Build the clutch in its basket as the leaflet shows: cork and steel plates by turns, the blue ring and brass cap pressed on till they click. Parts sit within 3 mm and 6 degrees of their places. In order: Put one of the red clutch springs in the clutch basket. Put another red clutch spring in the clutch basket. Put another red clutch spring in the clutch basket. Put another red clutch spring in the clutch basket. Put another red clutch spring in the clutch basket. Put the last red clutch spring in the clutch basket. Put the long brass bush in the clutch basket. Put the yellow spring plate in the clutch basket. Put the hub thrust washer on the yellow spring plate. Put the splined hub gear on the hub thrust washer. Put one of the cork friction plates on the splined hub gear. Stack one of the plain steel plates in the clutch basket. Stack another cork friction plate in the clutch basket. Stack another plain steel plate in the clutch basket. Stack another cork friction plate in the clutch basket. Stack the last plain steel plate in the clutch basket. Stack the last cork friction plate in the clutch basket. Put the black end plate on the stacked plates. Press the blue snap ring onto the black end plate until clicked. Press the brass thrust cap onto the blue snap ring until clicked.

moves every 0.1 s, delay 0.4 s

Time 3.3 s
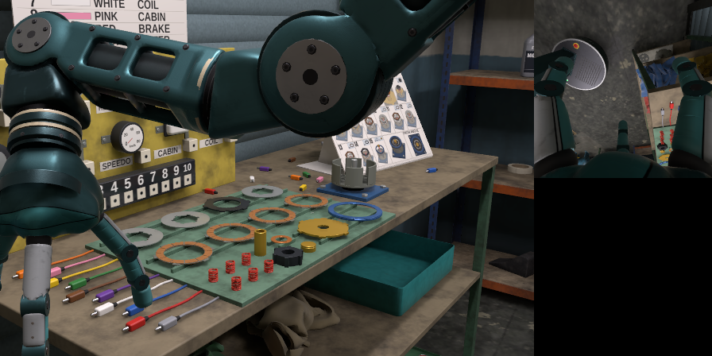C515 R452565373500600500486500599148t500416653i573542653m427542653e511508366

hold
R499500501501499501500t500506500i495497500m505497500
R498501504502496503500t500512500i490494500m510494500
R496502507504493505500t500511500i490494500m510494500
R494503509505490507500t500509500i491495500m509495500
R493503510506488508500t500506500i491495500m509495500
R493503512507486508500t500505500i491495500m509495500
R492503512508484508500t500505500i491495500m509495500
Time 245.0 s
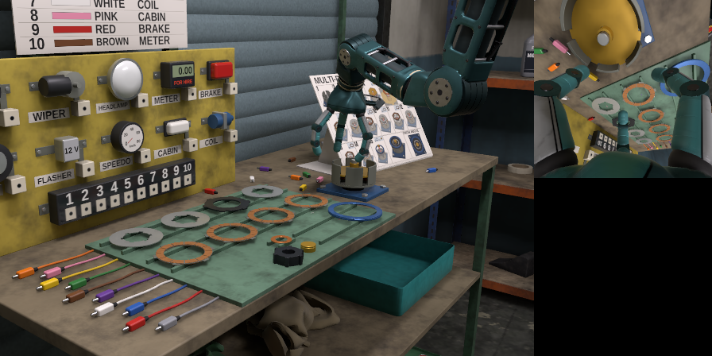C515 R541573586487599496492495400090t500440653i544526653m457525652e588530520

R481510456501492498500t500512492i496498494m503498495
R481510456501492498500t500511489i497499497
R481511456500492498500t500510489i500500499m500500499
R480512456500492499500t500506498i496498498m503498498
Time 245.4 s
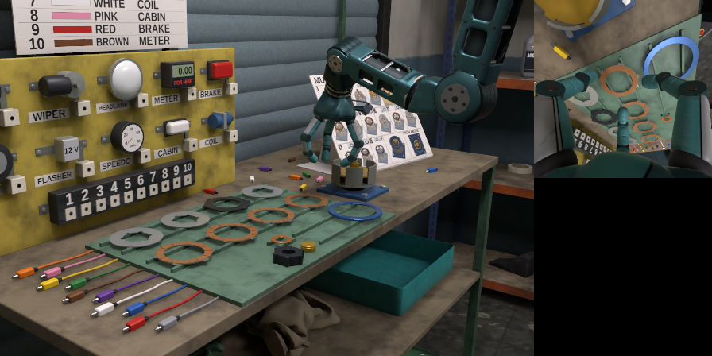C515 R533575568491599496502496400062t500452652i530518641m471517640e590531513

R480512456501491499500t500498502i499500499m501500499
R481512456501491498500t500500499
R481511456501492498500i499500500m501499500
R481512456500492499500t500503497i496498498m504498498
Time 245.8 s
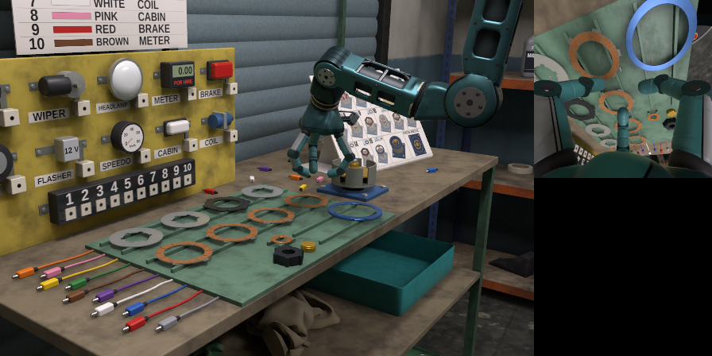C515 R525579550494600497513497401049t500467639i528516637m472516637e591532509

R481512456500492499500t500502497i501500500m499500500
R481511457501492499500
R482510461501493499500
R485510466500494499500
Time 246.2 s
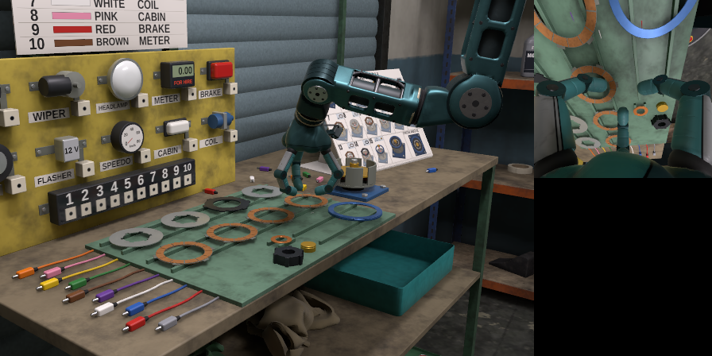C515 R518584534497600498523499403047t500467639i527515636m473515636e589531507

R489509476500496499500
R494507485500497500500
R498506494
R499504498
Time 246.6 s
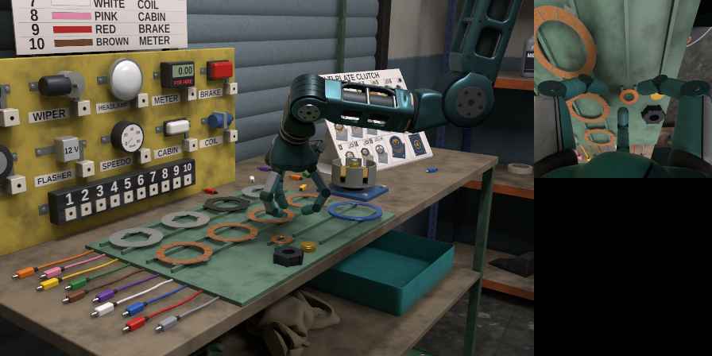C515 R510589515499600500535500406046t500469637i527516636m473516636e581530504

hold
hold
hold
hold
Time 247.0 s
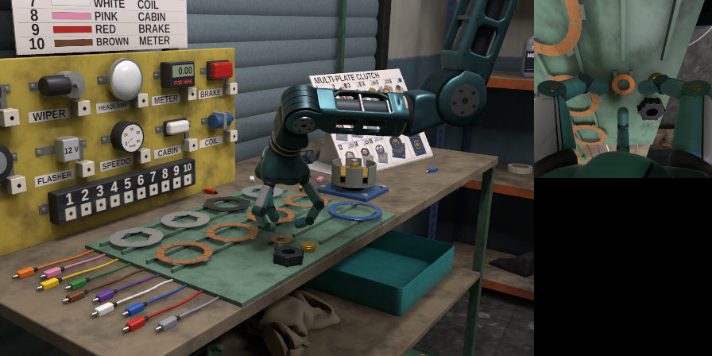C515 R507592509500600500538501408046t500469637i527516636m473516636e579529502

hold
R501507501
R501513501500499500500
R500515500
R499512500
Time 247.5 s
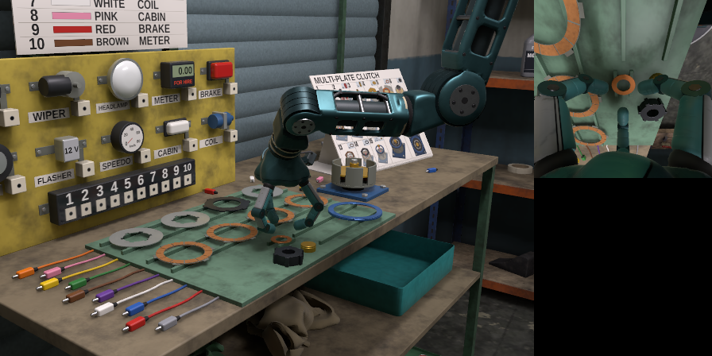C515 R507592509499600500538500408046t500469637i527516636m473516636e579529502

R500509500
R500506500
R500503500
hold
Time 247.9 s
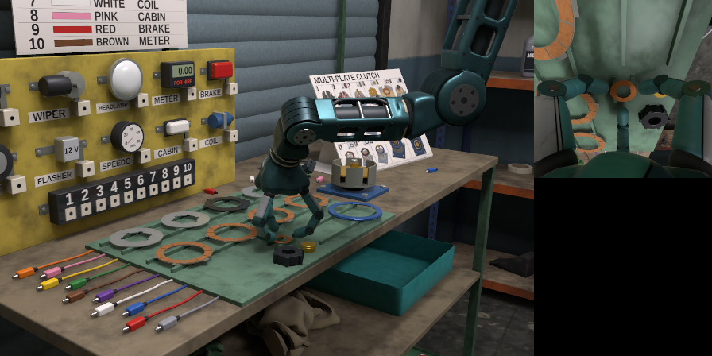C515 R507597509500600500539500408046t500469637i527516636m473516636e579529503

hold
Rt500501500i498499500m502499500
Rt500507500i493496500m507496500
Rt500501500i499499500m501499500
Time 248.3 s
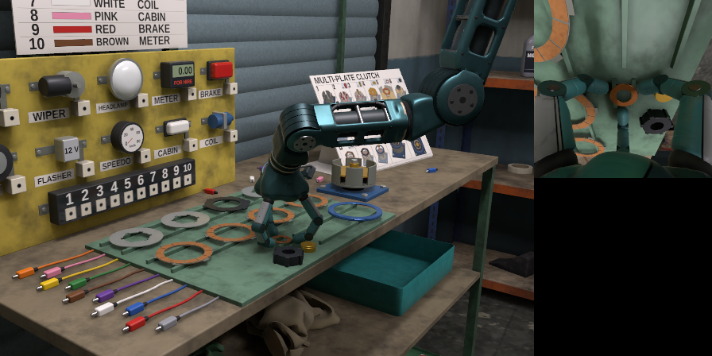C515 R507599509499600500539500408046t500469637i527516636m473516636e579529502

Rt500502499i496498499m504498499
Rt500503498i494497497m505497497
Rt500505498i492496497m507496497
R500500500
Ri494496497m504498499
Rt500504498i493496496
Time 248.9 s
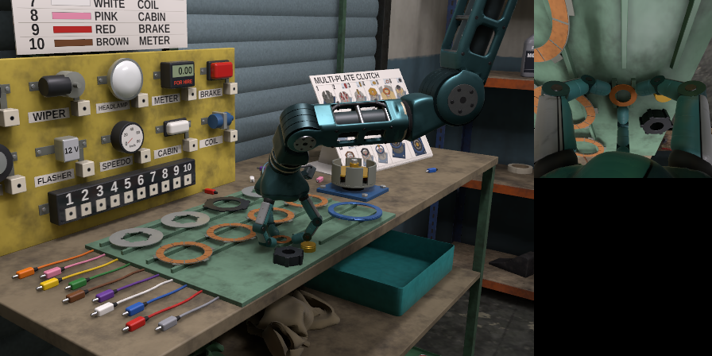C515 R507599509499600500539500408038t500472636i524514636m477513636e579529502

hold
hold
R499499500i493495496
R499496500
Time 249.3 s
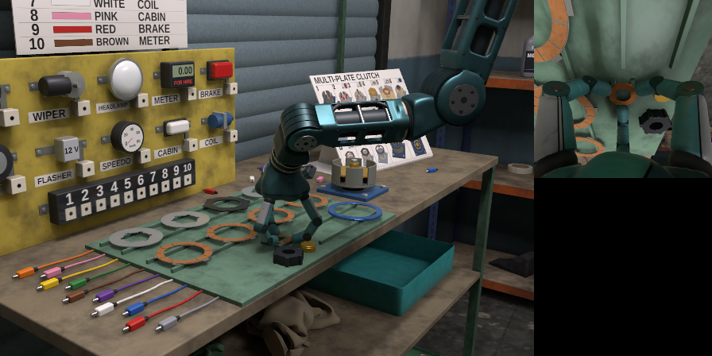C515 R508599509499600500539500408034t500473636i523513636m480512634e579529502

R499493500i494496496m501499500
R500490502t500503498
R503489507500502500500t500501499i497497498m499501500
R508489514500504499500t500502499i497497498
R513488525500508499500i497497498
R517488534500511500500i497497498
R521488542500514500500i497497498m501499499
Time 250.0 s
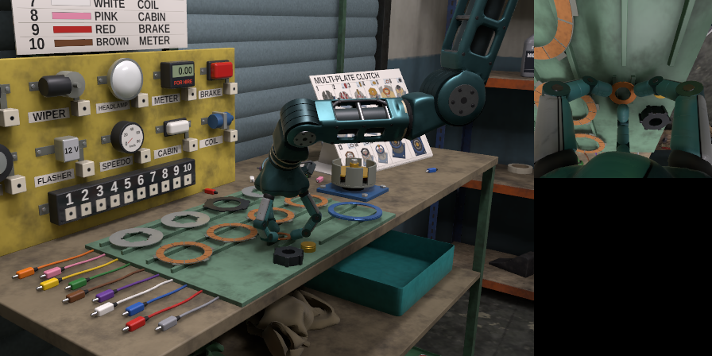C515 R507596510499600500539500408033t500474636i522513636m481511635e580530503

R524488548500516500500i497497498
R525488550501517500500i497497498
R526488550501517499500i497497499
R525487550501517499500i497497499
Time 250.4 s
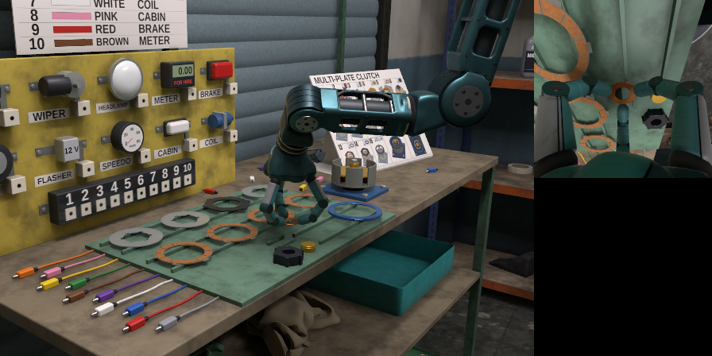C515 R513591521499600500527500404034t500474636i522513635m480512635e585531506

R525487550500517499500i497497499
R524488550501517500500i497497498
R524488551501517500500
R525489551501517500500
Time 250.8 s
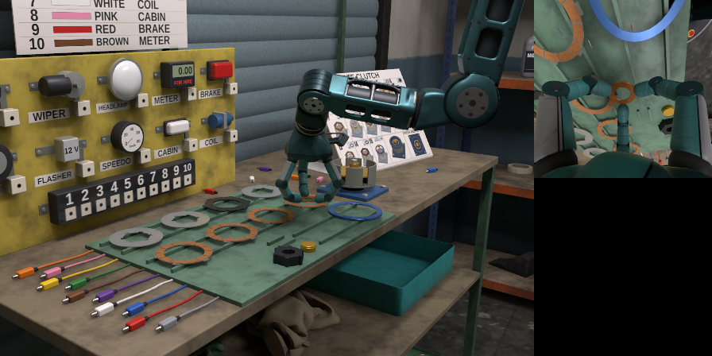C515 R524586541500600500503500400033t500474636i522513636m480512635e589531509

R525490551501516499500
R524491550501516499500
R524492550501516499500
R524494550501515500500
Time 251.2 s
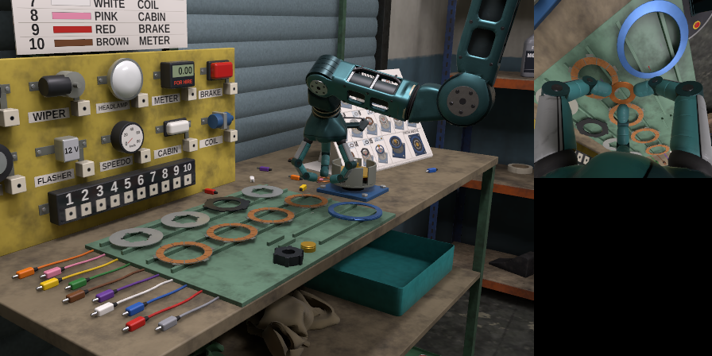C515 R534581562499600500479499402033t500474636i522513636m480512635e587531513

R524497550500514500500
R522500546500513500500i497497498
R519503539501511499500i497497498
R514506527501508499500i498497498
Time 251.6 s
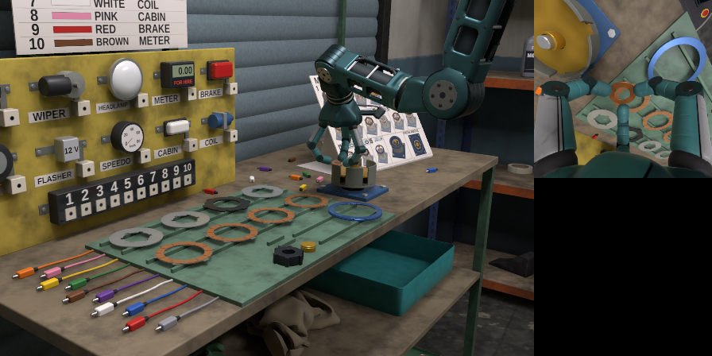C515 R544578583500600500457500410033t500474636i522513636m480512635e584529523

R508507516501505500500i498497498m501499500
R503505507i498497498
R501503502i498497498
R501502500i498497498
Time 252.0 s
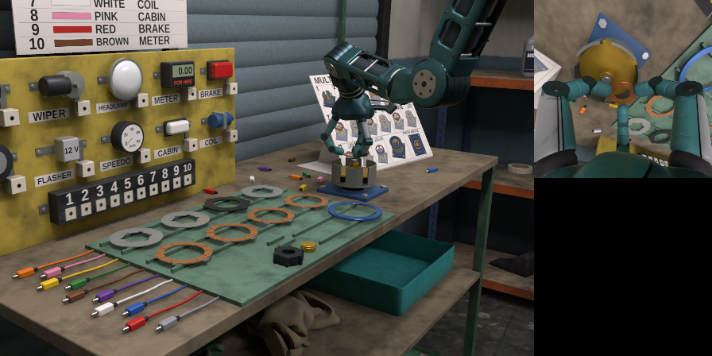C515 R553578601500600500442499418033t500474636i522513636m480512635e581525533

Ri498497498m501499499
Ri498497498m501499499
Ri498497499m501499499
Ri498497499m501499499
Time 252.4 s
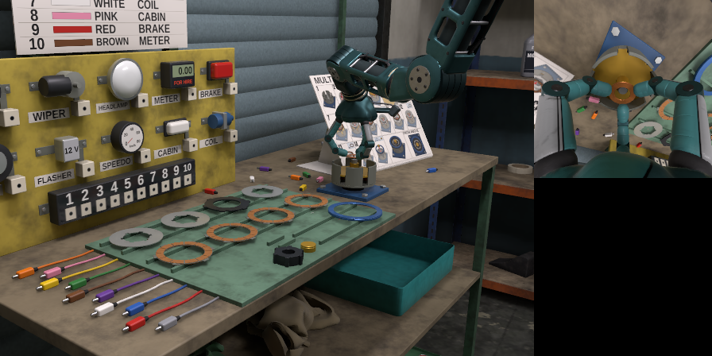C515 R555580603499600500440500420033t500474636i522513636m480512635e581525534

Ri498497499m501499499
Ri498497498m501499499
Ri498497498m501499499
Ri498497499m501499500
